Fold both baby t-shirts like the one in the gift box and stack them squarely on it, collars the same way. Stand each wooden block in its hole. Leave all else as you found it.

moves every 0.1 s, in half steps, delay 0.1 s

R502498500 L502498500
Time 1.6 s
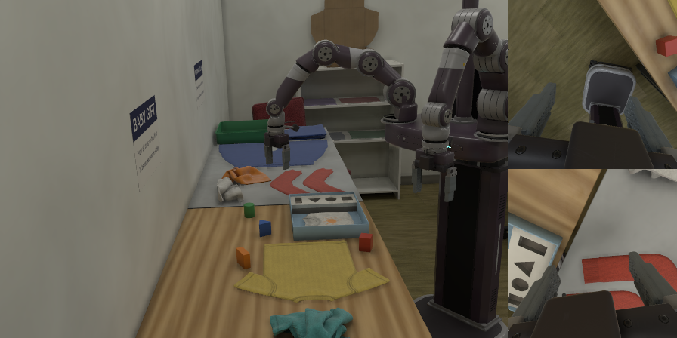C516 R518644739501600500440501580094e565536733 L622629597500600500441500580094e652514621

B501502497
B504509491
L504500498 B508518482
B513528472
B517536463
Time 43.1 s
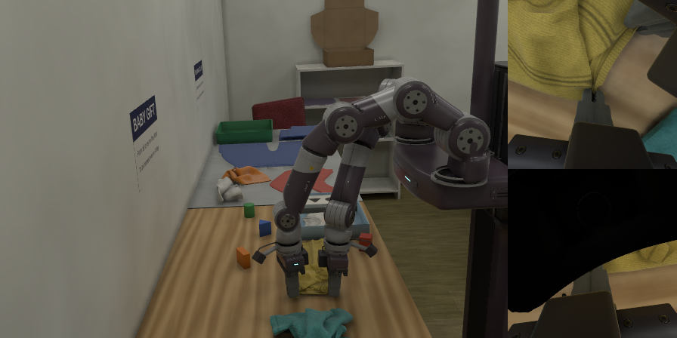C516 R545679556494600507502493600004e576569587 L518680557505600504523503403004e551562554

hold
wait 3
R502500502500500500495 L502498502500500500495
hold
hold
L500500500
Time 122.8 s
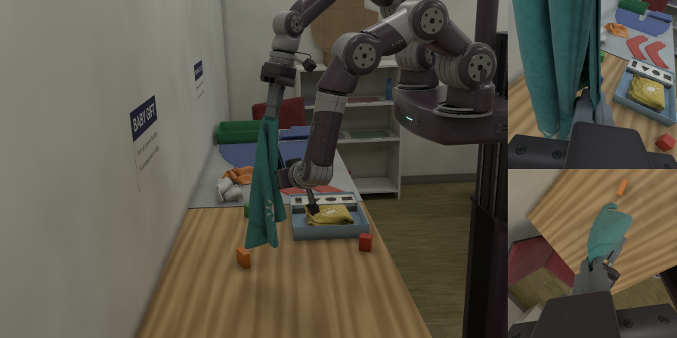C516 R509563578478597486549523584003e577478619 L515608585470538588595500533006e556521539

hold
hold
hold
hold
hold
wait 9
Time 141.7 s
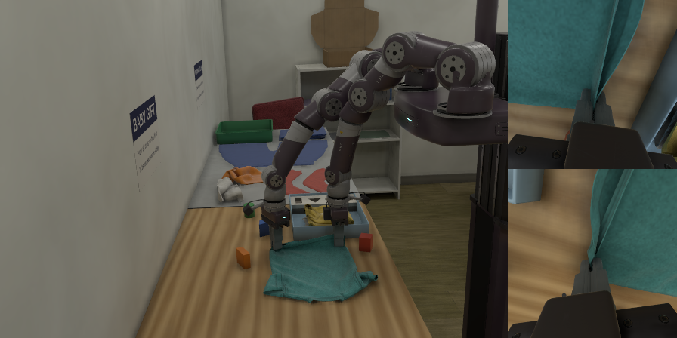C516 R510677624501600500545500411003e554566633 L559677623500600499502501600006e578555603

hold
hold
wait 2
R502496498 L500500498
hold
R502498498
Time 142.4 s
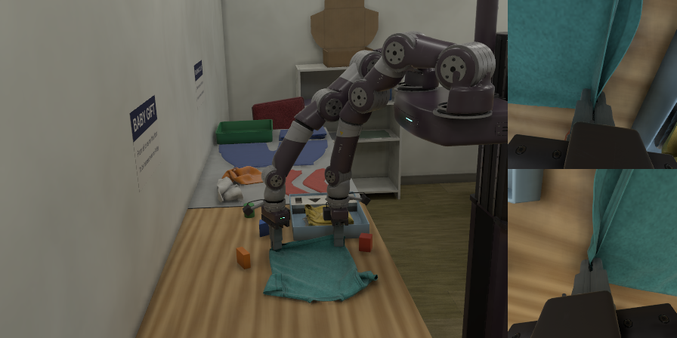C516 R510676624501600501545500411003e554566632 L559677622500600499502501600006e577555602

hold
hold
R500498500500502500500 L504500500
R498500502500504500500 L508502500
R498502502500504500500 L508502502
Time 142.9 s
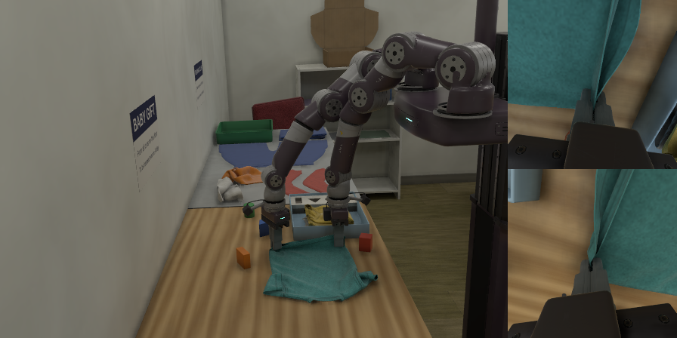C516 R510677624501600501544500410003e554567633 L559677623500600499502501600006e578555603

R498500502500504502506 L508500502500500500503
R498500504 L506500504
R498498506500502500508 L504500504500500500509
R500498506 L502498506
R500498508 L502498508
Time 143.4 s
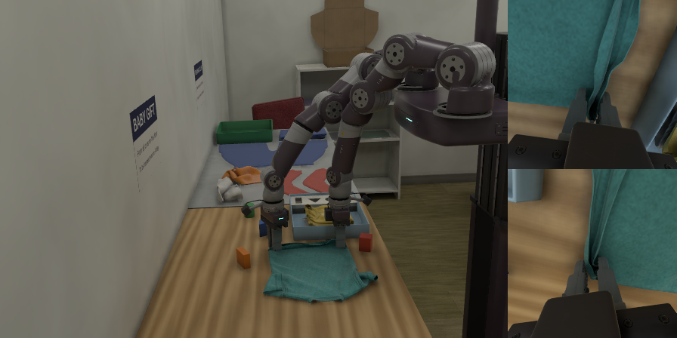C516 R509677625501600500542500409017e554568634 L560677624500600499502501600018e579556603

R502498510 L502498512
R502498514 L502498514
R502498516 L500498516
R502498518500500500503 L502498518
R502496516 L502498516
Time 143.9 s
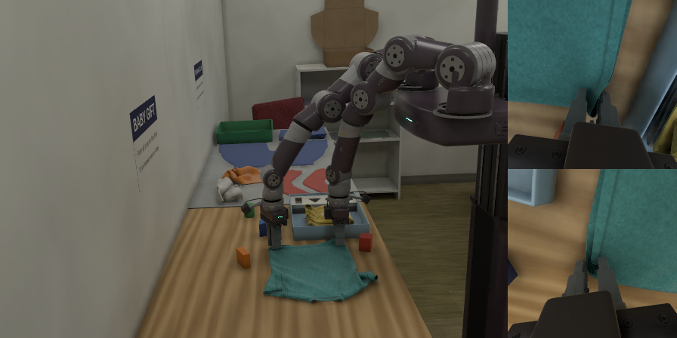C516 R509677629501600500542500409020e554567636 L560677628500600499502501600018e580557605

R502496514 L502496514502500500504
R502492510500494500500 L502492508500502500500
R502486504500488500506 L502486504500504500504
R504474500500484502500 L502476498500506500500
R506466498502482500503 L502466494500508500504
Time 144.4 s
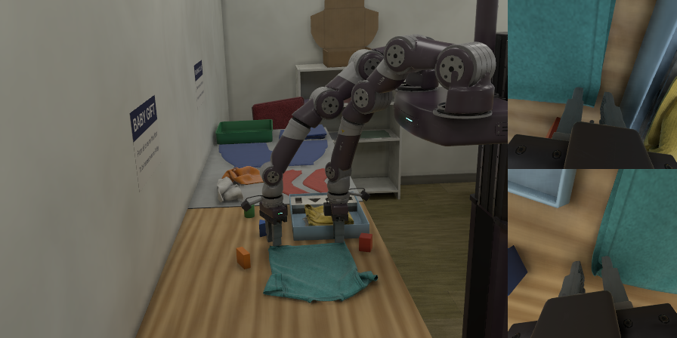C516 R509675632500600500548500412026e552563637 L560675630500600499505501600026e580555606

R504458496502480500500 L502460492500508500500
R506456496500478500504 L504458490500508500504
R506458498500476500500 L506460488500512500500
R506464498500474498503 L506466484500520500505
R508468496500470498500 L508472474500528500500
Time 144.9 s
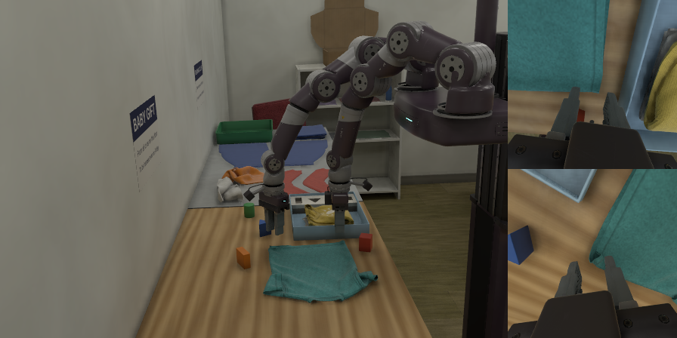C516 R510665631500600500566500425036e550550637 L561665628500600500516500599039e579543606

R508470494500466500504 L509474464498534500504
R508472494502464500500 L513476450498538500500
R510474494502464500503 L515478440500540500504
R512474494500464498500 L517478430500538500500
R512474494500464498503 L519480424498538500505
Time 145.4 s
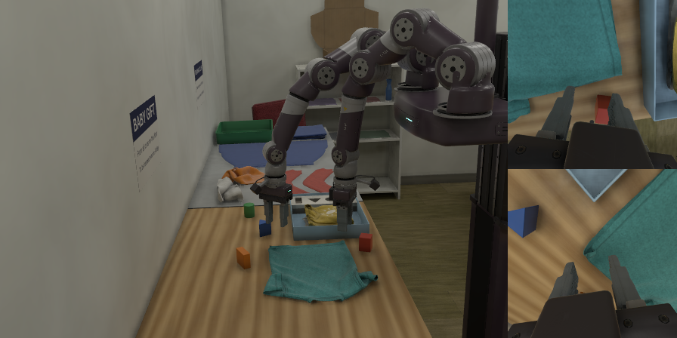C516 R512658630500600500587500450043e550542635 L564658614499600500548500588047e577534600

R510476494500464500500 L521482418498538500500
R512478494500464500504 L521482414498538500504
R512478494500464500500 L521482412498540500500
R512478492502464500503 L521484412498540500505
R512480492502464500500 L521486414498538500500
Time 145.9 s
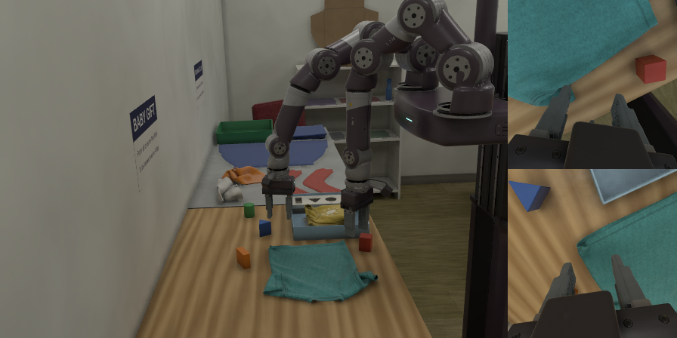C516 R515652629500600500598500482053e550535634 L569654592500600500577500564061e577527586

R508482494500468500500 L519486424498534500500
R506490498500480498500 L511492452498522500500
hold
hold
R502498502500498500503 L502498498498502500504
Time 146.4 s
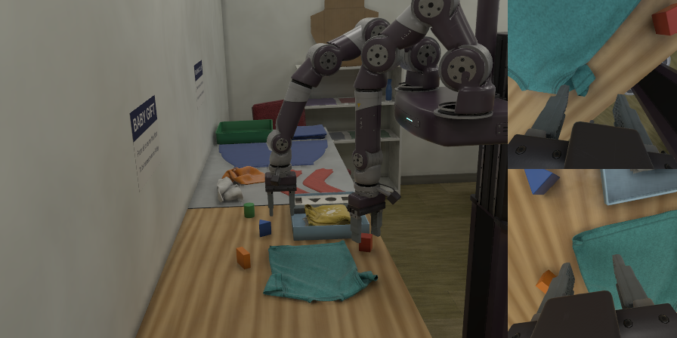C516 R516650628500600501600500497053e551532634 L572652581500600500586500551061e580525577

R504494500500492502500 L504496486500508500500
R506492498500486502500 L508494478502514500500
R506492496500486500500 L510494474500516502500e492494484
R504492498500486500500 L508494472498516502500e488494490
R502492498500480500504 L505494468498522502505
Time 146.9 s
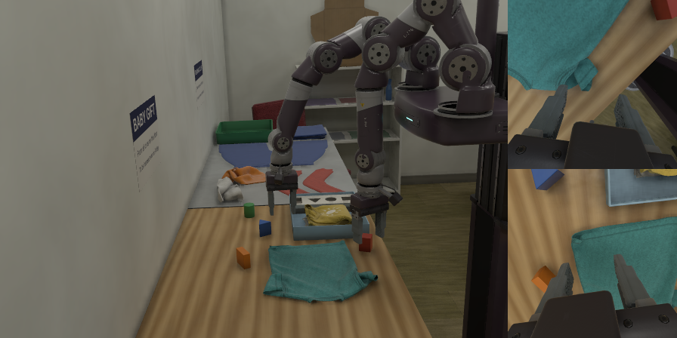C516 R517649627500600501600500508056e551531633 L573651576500600501591500541065e578524574

R504492498500472500500 L507494466498532500500
R506492498500474500500 L510494472498528500500
R504494498500486500500 L508496484500514500500
L504498496500504502500
hold
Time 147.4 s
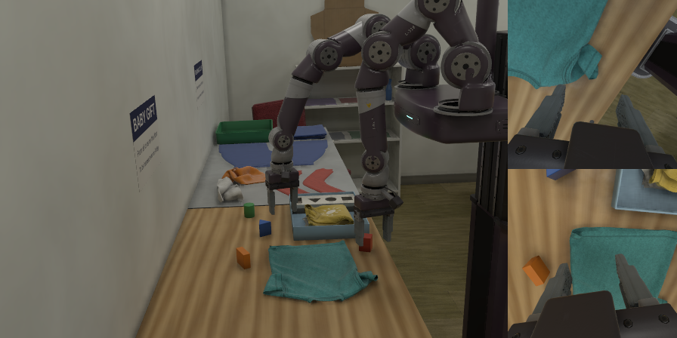C516 R517647627500600500597500524060e551529633 L575650570500600500597500524070e578523569

R502498502 L500498502
hold
hold
L502498500
Re502502500 Le502500498
hold
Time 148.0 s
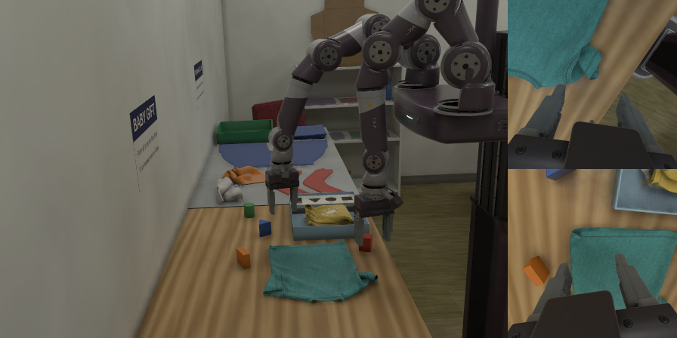C516 R517648627500600500597500524060e551529633 L574650571499600500597501524070e578523569

R502496500 L502498500
hold
R502498500
Re500504500 Le500500498
hold
hold
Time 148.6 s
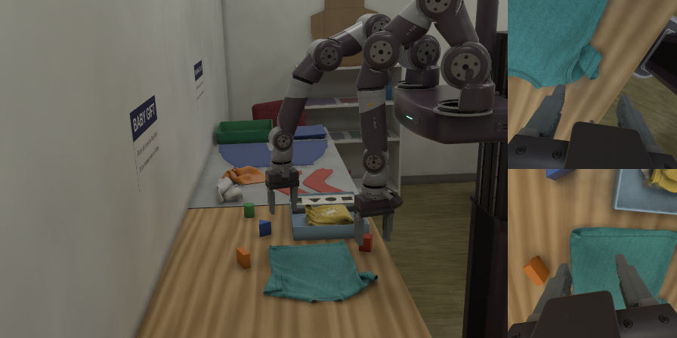C516 R517647627500600500597500524060e551529633 L574650571499600500597501524070e579523569

L502498500
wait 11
R514496500500504500496 L502496500500504500496
R528494500500506500493 L500496500500506500492
R540494499500506500500 L500494502500508500500
R550494501500508500497 L500492502500508500497
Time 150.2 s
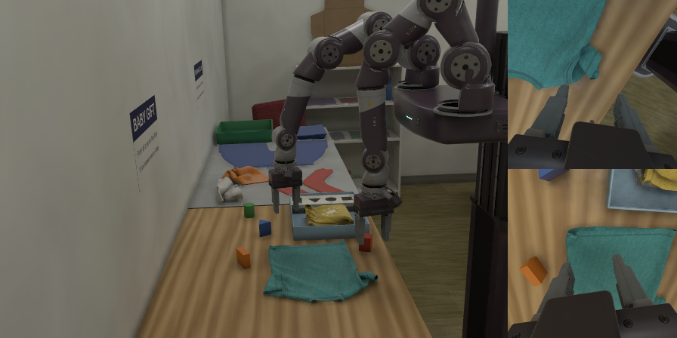C516 R522647627500600500598500521053e553527633 L574649571499600500598501520062e579522569

R558492501500508500500 L498490502500508500500
R562490499500508500497 L498492502500508500496
R566490499500508500500 L498490502500508500500
R568490501500508500496 L498490502500506500496
R570490501500508498500 L498490502500506500500
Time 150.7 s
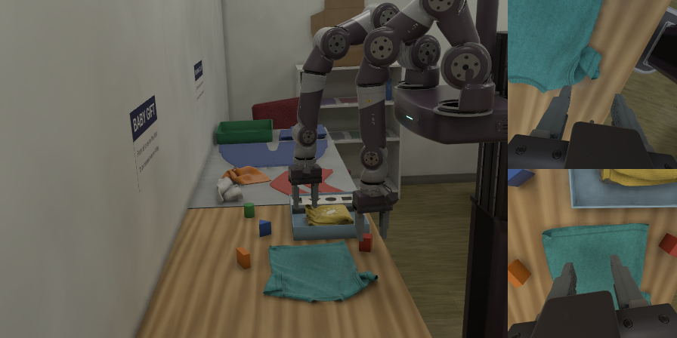C516 R538644627499600500599501513043e557520631 L573647571500600500599500513051e579520569

R570490499500508498497 L500490502500508500496
R568492499500508500500 L498490502500508500500
R564492501500508500497 L498490502500508500497
R560492501500506498500e538490497 L498490502500508500500
R554492501500506498497e542494499 L500492502500508500496
